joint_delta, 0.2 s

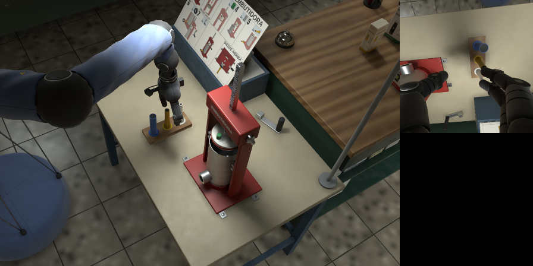R joints 106 20 -115 95 -66 10 54, 814 -19 192, 6 4 -100, -37 93 2, 70, tips 0 -52 177, 15 40 178, -15 41 178. Torso joints 694. Base. Camera 848 -966 1387, 5 58 -81, 100 0 5

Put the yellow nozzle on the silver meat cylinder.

R486453503474484523542480t500511500i500489500m500489500 B500500500
